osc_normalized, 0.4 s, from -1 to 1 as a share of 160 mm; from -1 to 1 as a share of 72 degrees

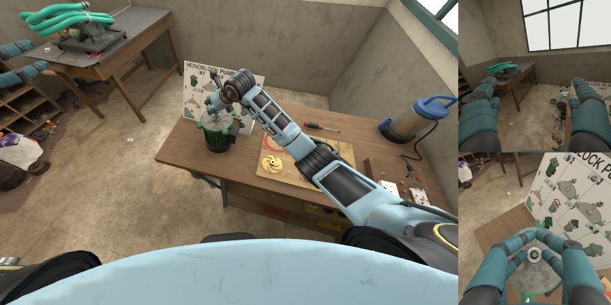R 623 19 251, 55 37 -75, 56 -83 0, 0, tips 19 -5 130, 19 8 130, -19 19 131, -19 -20 131. L 477 426 527, 100 4 -7, 3 -99 -14, 112, tips 19 66 131, 19 -66 131, -19 -66 131, -19 66 131. Base. Camera 123 -4 674, 53 -4 -84, -8 -100 0

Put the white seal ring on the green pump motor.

[0.002, 0.002, -0.044, 0.000, 0.000, 0.000, 1.00, 0.000, 0.000, 0.000, 0.000, 0.000, 0.000, 0.000, 0.000, 0.000, 0.000, 0.000, 0.000, 0.000, 0.000, 0.000, 0.000, 0.000, 0.000, -1.00, 0.000, 0.000, 0.000, 0.000, 0.000, 0.000, 0.000, 0.000, 0.000, 0.000, 0.000, 0.000, 0.000, 0.000, 0.000]
